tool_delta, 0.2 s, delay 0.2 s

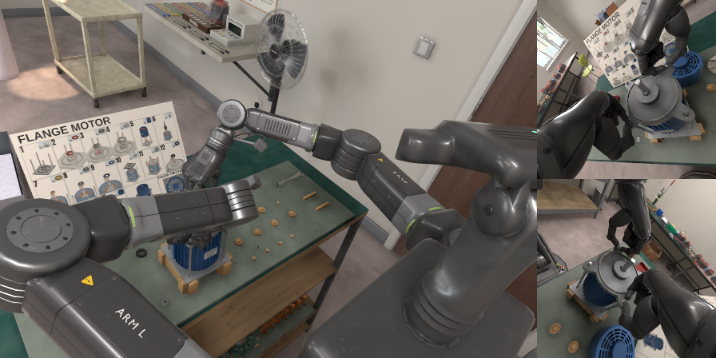R -60 622 658, 0 100 0, -57 0 -82, 1, tips 16 34 107, 19 57 108, 7 44 68, -10 40 61, -21 40 54. L -70 621 514, 0 100 0, 87 1 -49, 1, tips 17 -34 106, 18 -57 108, 6 -44 68, -10 -40 61, -21 -39 55. Base. Camera 1664, 11 62 77, 99 -17 0

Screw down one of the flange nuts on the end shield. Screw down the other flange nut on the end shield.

R499498500500499585499t502512494i502490494m500500496r500501496l500500498 L502498500501501585499t502489494i502511494m500500496r500499497l500499498
